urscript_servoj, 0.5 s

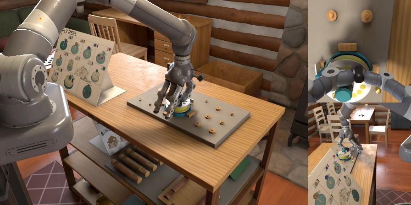R joints -58 59 -65 105 42 72 104, 587 106 81, 0 0 -100, -92 -39 0, 13, tips 0 -20 158, 30 105 171, 0 16 160, -30 105 171. Torso joints 811. Base. Camera 159 -704 629, 31 80 -51, 93 -38 -2
servoj([-1.0093, 1.0256, -1.1398, 1.8298, 0.7336, 1.2645, 1.8155])
rq_move(233)
set_thumb([0.000, -0.020, 0.158])
set_index([0.030, 0.105, 0.171])
set_middle([0.000, 0.016, 0.160])
set_ring([-0.030, 0.105, 0.171])
set_torso([0.811])
set_base([0.000, 0.000, 0.0000])

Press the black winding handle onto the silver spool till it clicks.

servoj([-0.9914, 1.0354, -1.1340, 1.8028, 0.7287, 1.2733, 1.8193])
rq_move(255)
set_thumb([0.000, -0.018, 0.157])
set_index([0.030, 0.105, 0.170])
set_middle([0.000, 0.011, 0.158])
set_base([0.000, 0.000, -0.0003])
